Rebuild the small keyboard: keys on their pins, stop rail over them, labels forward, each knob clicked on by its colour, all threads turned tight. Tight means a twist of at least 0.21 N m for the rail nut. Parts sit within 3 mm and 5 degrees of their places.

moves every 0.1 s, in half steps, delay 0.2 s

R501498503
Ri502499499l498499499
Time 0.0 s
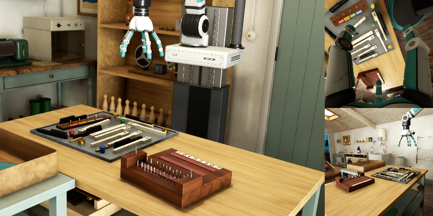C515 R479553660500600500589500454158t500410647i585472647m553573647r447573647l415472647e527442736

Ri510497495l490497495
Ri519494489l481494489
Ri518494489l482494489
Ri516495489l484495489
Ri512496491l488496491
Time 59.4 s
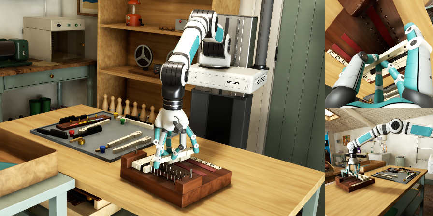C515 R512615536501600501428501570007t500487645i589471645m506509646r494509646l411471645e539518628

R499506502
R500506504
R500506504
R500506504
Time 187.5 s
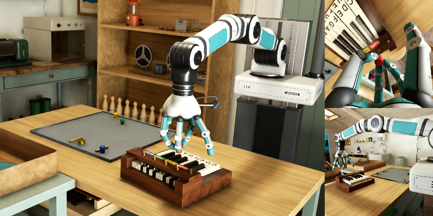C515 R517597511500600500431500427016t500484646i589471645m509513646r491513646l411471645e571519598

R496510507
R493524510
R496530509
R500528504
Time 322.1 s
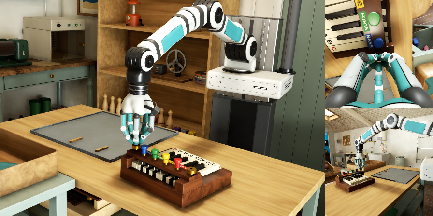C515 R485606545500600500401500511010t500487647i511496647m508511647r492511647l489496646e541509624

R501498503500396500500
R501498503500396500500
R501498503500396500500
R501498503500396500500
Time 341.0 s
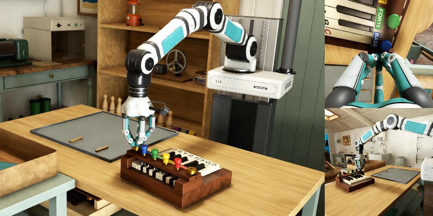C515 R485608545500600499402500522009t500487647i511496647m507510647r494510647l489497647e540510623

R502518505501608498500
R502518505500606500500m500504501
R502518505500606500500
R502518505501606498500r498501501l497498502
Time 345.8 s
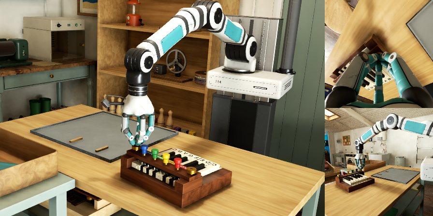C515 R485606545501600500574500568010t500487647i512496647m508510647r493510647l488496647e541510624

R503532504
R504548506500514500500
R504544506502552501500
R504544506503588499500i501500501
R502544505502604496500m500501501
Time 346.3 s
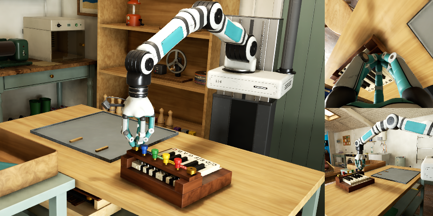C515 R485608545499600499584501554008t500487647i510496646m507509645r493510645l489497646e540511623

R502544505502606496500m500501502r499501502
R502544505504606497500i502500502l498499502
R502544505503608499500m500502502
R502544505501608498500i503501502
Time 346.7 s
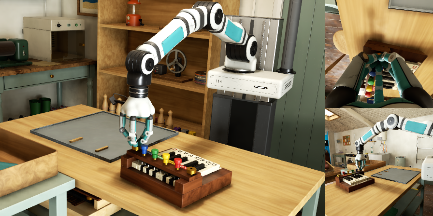C515 R485608545499600499599500489008t500487647i510496645m507509646r493509646l489496646e540511623

R502544505502606496500
R502544505504606497500m500503502r498502502
R501544507504606497500l497499502
R501544507502606496500t500501500i504501503m500503503
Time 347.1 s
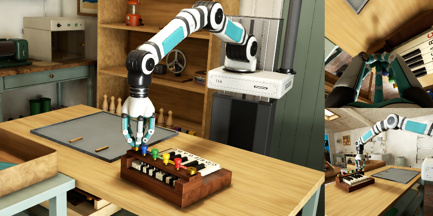C515 R485608545499600499553499415008t500487647i511496646m507509646r494509646l489496646e540511623

R501544507502608496500m500504503
R503544508504608497500r498502503
R503544508504606497500t500502499l496499502
R503544508504606497500i505501503l496499503
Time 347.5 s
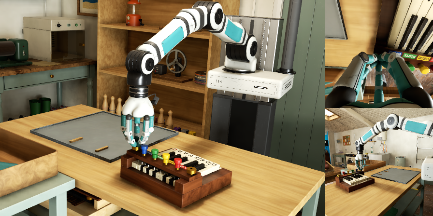C515 R485608545500600498486498401008t500487647i510496646m507509646r493509646l489496646e540510623

R503544508504606497500i505502503m500505503r497503503
R503544508504606497500t500501499i506502503
R503544508502608496500m500506502r497504502
R503544508503608495500l495499503
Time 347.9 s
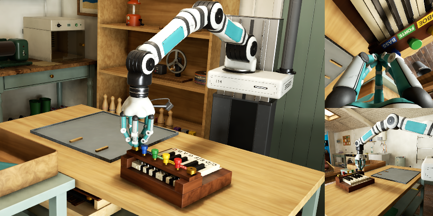C515 R485608545499600498420498440007t500487647i510496646m507508647r494509647l489496646e541510623

R504544506503606495500
R502544505502606496500t500501500i507501503m500506502r496504502
R502544505502606496500i507501503l494499503
R502544505502606496500r496504503l494498503
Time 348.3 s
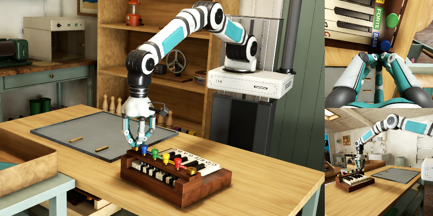C515 R485608545499600499403499526008t500487647i510497646m507509646r493510646l490497646e540510623

R501544507502608496500
R503544508502608496500i508501503l494498503
R503544508502606496500
R504544506502606496500i508501503m500506503l493497503
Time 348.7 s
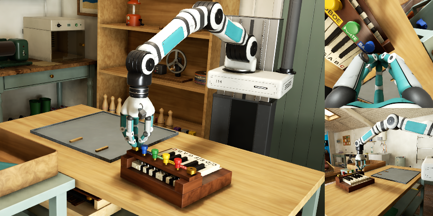C515 R485608545499600499451501587008t500487647i510497646m507509646r493510646l489497646e540511623

R504544506502608496500i508501503
R505544507502604496500m499508504r494503504l494496504
R505544507502572496500i502502501m498509504l495495504
R506542505i495501498m498511504r492503504
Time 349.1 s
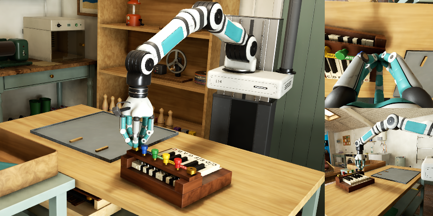C515 R484608545499600499527501596007t500487647i518496649m509506645r496510645l488499646e540511623

R506542505503508499500i494500497m498512504r491503504l495493504
Ri494500498m498513505r490503505l495493505
Rt500501499m497514505r489503505l495492505
Rt500500499i497501499m498515505r487504505l494491505
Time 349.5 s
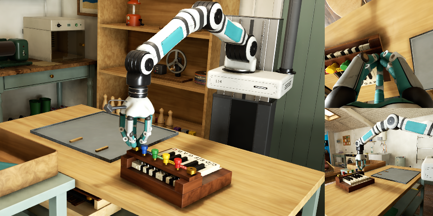C515 R485608545499600499539502592007t500487647i516495648m508506645r497510645l488499646e540510623

R505528503t500496499i501500498m501519504r483507505l490489504
R504510502t500491499i505499498m504523504r480511504l485487504
R503494499t500489499i509498499m508525503r479516503l480486503
R503480499500498500500t500492500m507505499r481517503l480486503
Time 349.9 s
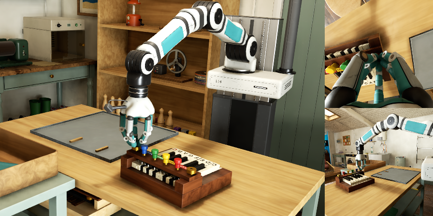C515 R485608545500600500539500592026t500481646i516495646m509523649r485513648l484494647e540510623

R502476501500474500500t500497501m504494498r501505499l485491502
R502480501500442500500m501490498r509498498l489494502
R502490501500424500500r511495498l494497501
R502496501500422500500l499502500
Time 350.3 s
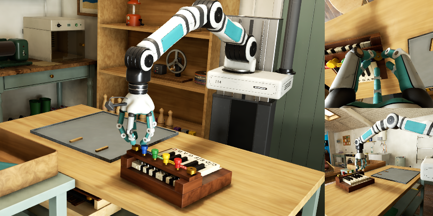C515 R485605545500600500519500598039t500476647i522493646m515523648r479523648l471486648e541509624

R501508503500448500500l507506498
R501518503l509507498
R501524503
R501524503498500499500l505503499
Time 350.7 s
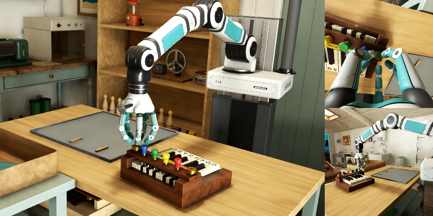C515 R485607545500600500480500598032t500476647i523493647m514520647r486520647l474491647e541509623

R501518503
R499510502
R499504502
hold
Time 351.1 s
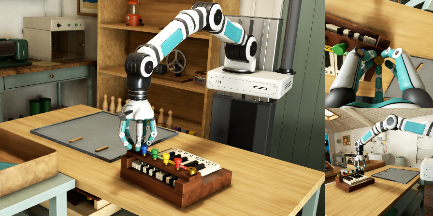C515 R485610545501600500480500598032t500476647i523493647m514520647r486520647l478492646e540511623

hold
R499498502501500503500t500501500i499500500m499498500r501499500
Rt500505500i496501500m497495500r503496500l504501500
R501500503t500505500i495501500r503496500l504502500
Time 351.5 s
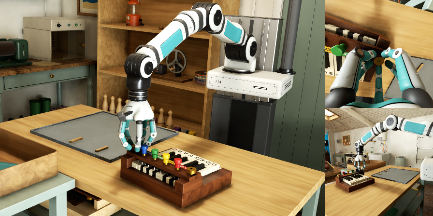C515 R485611545499600500480500598031t500477647i522493647m513519647r486519647l478493646e540511623

Rt500505500i495501500m497495500r503495500l504502500
Rt500501500i495502500r503495500l499500500
Rt500502499i498501499m498497498r501498499l502501499
Rt500511494i487504492m491488491r508489492l514505492
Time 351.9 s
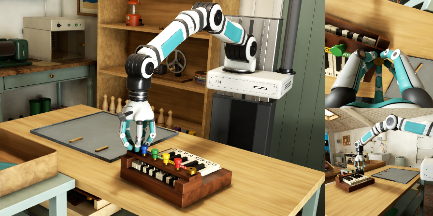C515 R485611545499600500480500598023t500480648i519494648m512516648r488516648l479493647e540511623

Rt500519489i476508484m484479483r515480483l526508484
Rt500521487i474508482m483477481r517478481l527509482
Ri474508482l527509482
R501496503500502500500t500521488i473507482m482478481r516478482
R501496503500506500500t500521487i473507481r517478481l527508481
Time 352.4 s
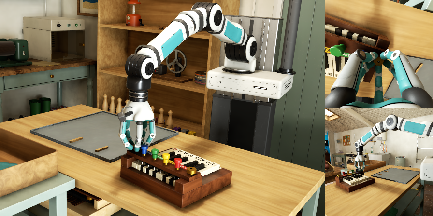C515 R485611545499600500481500598020t500482646i517495646m511514646r489514646l482494646e540511623

R499496502500512500500i472507481m481477480r517477481l528508481
R501496503500516500500i472508480r517477480
R501496503500516500500t500522486i471509479m479476478r517475479l530508480
R499496502500518500500
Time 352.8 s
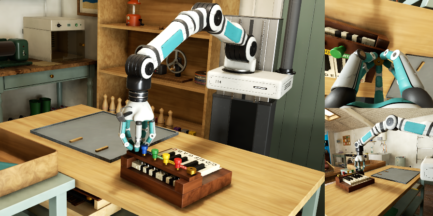C515 R485611545499600501490499599020t500482646i517494646m512513646r491515646l482494646e540511623

R498496504500518500500l529508480
R498496504498518499500
R498496504498518499500m477478478r515474479
R498496504500516500500
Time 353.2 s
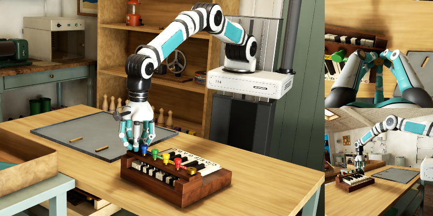C515 R485611545500600500501500600020t500482646i517494646m513513646r491515646l482494646e540511623

R499496502499514502500
R501496503499512502500
R498496504500508500500m476478478l529506480
R498496504
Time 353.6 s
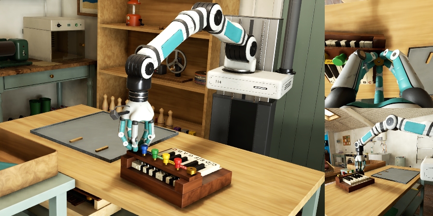C515 R485611545499600500511500599020t500482646i517494646m513513646r491515646l482495646e541511623

R498496504500504500500
Ri471511479m475479478r514473479
hold
hold
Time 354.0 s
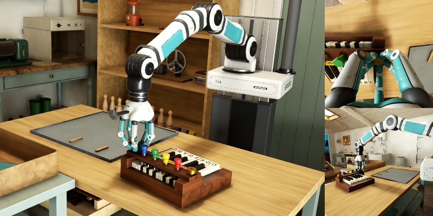C515 R485611545499600500513500599020t500482646i517494646m512513646r491515646l483494646e540511623

Rt500512494i484506491m487488491r508485491l516504492
Rt500499500i500499500m500499500r501500500l500501500
Rm501500500r500501500
Ri500500499l500500499
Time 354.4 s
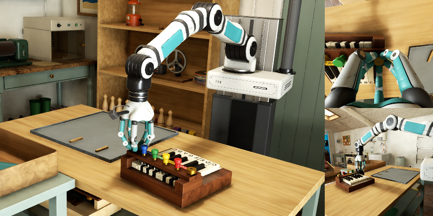C515 R485611545499600500513500599023t500480647i518493647m513514647r490516647l481493647e540511623

Rt500500499i500500499m500500499r500500499l500500499
Rt500500499i501500499m500501499r500500499l500500499
Rt500498499i503500499m501502499r499501499l499500499
R501498503i502500500r499501499
Rl499500499
hold
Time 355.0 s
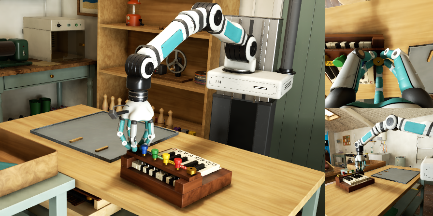C515 R485611545499600500513500599026t500478646i520493645m514515646r489518646l479493646e540511623

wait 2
Rt500500501i501500501m500502501r499501501l500500501
R501498503500498500500r498501501
R501498503500496500500t500499501m499502501l499500501
R501498503500492500500
R499498502500484500500m499501500
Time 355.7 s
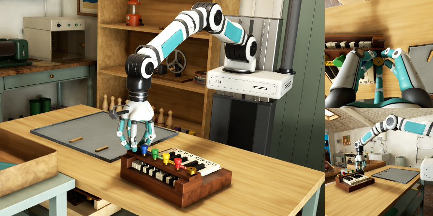C515 R485611545499600500513500599030t500477647i522492647m515518647r487519646l478492646e540511623

R499498502500478500500
R501498503500474500500
R501498503500472500500
R501498503500474500500
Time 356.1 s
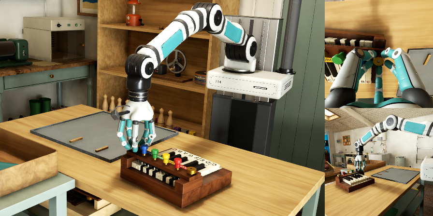C515 R485611545499600500497500600031t500476647i522492647m514519647r487519646l478493646e540511623

R501498503500478500500
R499498502500486500500
hold
R501498503
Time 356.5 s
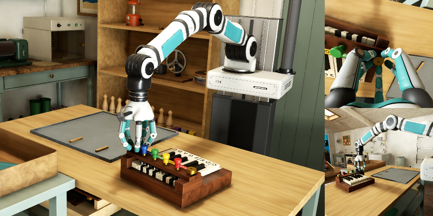C515 R485611545499600501481499598031t500476647i522492647m514519647r487519646l478493646e540511623

hold
hold
R501498503498500499500t500504500i496502500m498497500r501497500l503501500
Rt500505500i495502500m497496500r502496500l504502500
Rt500505500i494502500m497496500
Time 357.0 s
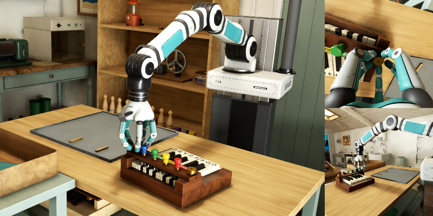C515 R485611545500600500480500598030t500477647i521493647m513518647r487519646l478493646e540511623

Rt500501500i499500499m497495500r503496500l504502500
Rt500502499i497501498m499498499r501499499l501500499
R501498503t500511494i485505491m492489492r508489493l512504493
Rt500519489i474509484m485481484r514481485l522507485
Rt500518490m486481485l522507487
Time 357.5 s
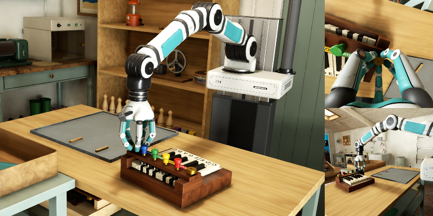C515 R485611545500600500480500598022t500480647i519494647m511515647r489515646l481494646e540511623

Rr514483487
Ri477507486l521505488
R501496503498504499500
R501496503498506499500
R501496503500510500500t500516491
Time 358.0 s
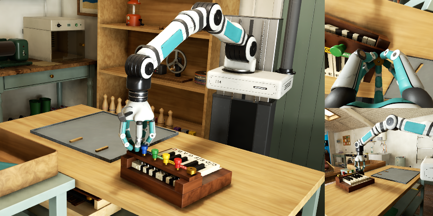C515 R485611545500600499482501598020t500482646i518494646m510514646r489515646l482495646e540511623

R501496503500514500500
R501496503500518500500m486483486l521504487
R501496503500518500500t500518489i474509483m483481484r514480485l524504485
R499496502500518500500t500521487i471511480m481479481r515478482l527504482
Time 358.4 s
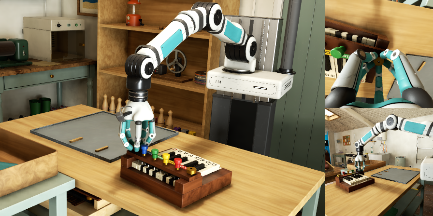C515 R485611545500600499491501600020t500481646i518493647m512513646r490515646l482496646e540511623

R499496502500518500500t500523486i469512477m479477478r516475480l529504480
R499496502500518500500r515475480l530502480
R499496502500516500500m478478478
R499494502500514500500m477479478l530500480
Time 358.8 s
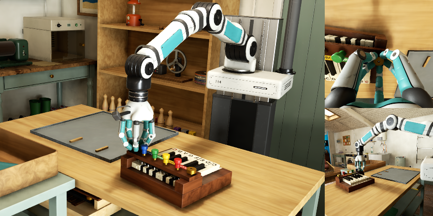C515 R485611545500600500503500600020t500482646i517493646m513512646r492515645l482497645e540511623

R499494502500512500500
R499496502500508500500i470514477m476479478r513474480l530498480
R499494502500506500500
hold
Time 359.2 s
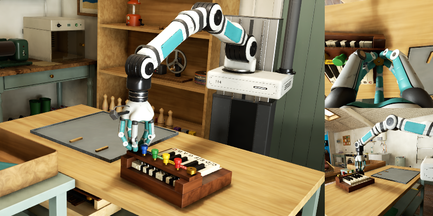C515 R485611545500600500512500599020t500482646i517493646m513512646r492515645l482498645e540511623

Rm475480478r512474480l531497480
hold
Rm475480478l531496480
hold
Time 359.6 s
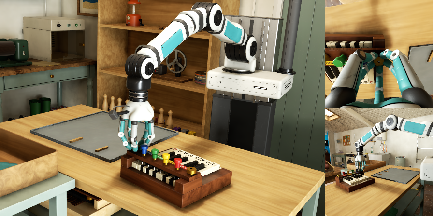C515 R485611545500600500513500599020t500482646i517494646m512512646r491515645l482497645e540511623

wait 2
Rt500512494i484507491m488488491r507486492l516501492
Rt500501500i499500500m500499500r501500500l501500500
Rt500499500i500499500m500501500r500501500l500499500
Ri500500499r499500499l500499499
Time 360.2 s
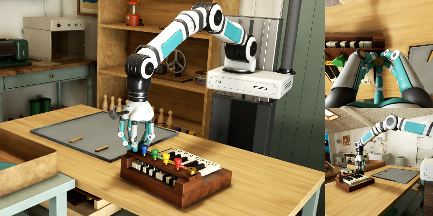C515 R485611545500600500513500599020t500481646i518495647m512513646r491515646l482497646e540511623

R501498503t500499499i500500499m500500499r499499499l500499499
R501498503i501500499m500501499r499499499l500499499
Rt500498499i502499499m501502499r499501499l499498499
hold
Rt500499500i501500500
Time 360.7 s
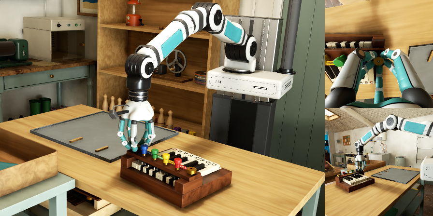C515 R485611545500600500514500599027t500478646i521493646m514516646r489518645l479495645e540511623

hold
Ri501500501m500501501r500500501l500500501
Rt500499500m500502501r499500501l500499501
Rr498501501
Rm499502500l500498501
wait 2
R499498502498494499500t500498500i502499500m501502500r499501500l498499500
R499496502498488499500
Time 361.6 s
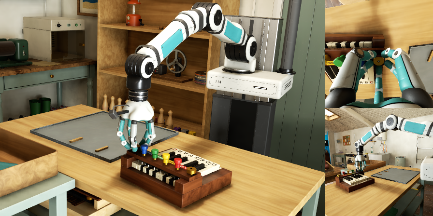C515 R485611545500600500514500599031t500477646i522493647m514519646r487519646l478493647e540511623

R501490503500486500500
R501482503500488500500
R501472503500492500500
R498468504
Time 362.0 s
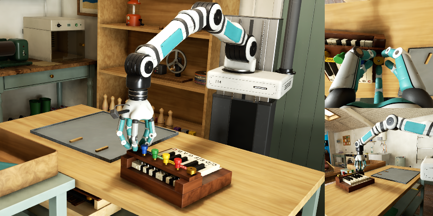C515 R485608545500600500504500600034t500475646i524492647m515520646r486520646l476492647e540510623

R501478503
R501492503
hold
hold
